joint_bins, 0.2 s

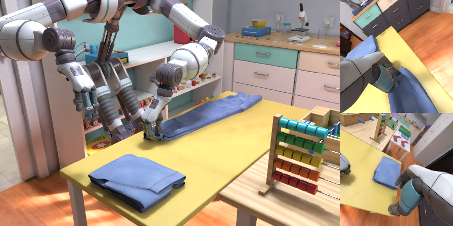R joints -28 64 52 122 -120 66 -153, 466 -611 204, -10 1 -100, 97 -24 -10, 69, tips 21 14 153, 30 102 154, 6 103 155. L joints 89 -2 -93 80 69 -61 -10, 546 -332 28, 2 24 -97, 6 97 24, 0, tips 23 -54 150, 30 -72 154, 6 -69 153. Torso joints 458. Base. Camera 1345 -1262 635, -57 73 -39, 79 61 -2

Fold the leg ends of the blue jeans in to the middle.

128 128 128 128 128 128 128 148 128 128 128 128 128 128 128 128 128 129 132 133 135 128 125 129 0 128 128 128 128 128 128 128 128 128 128 128 128 128
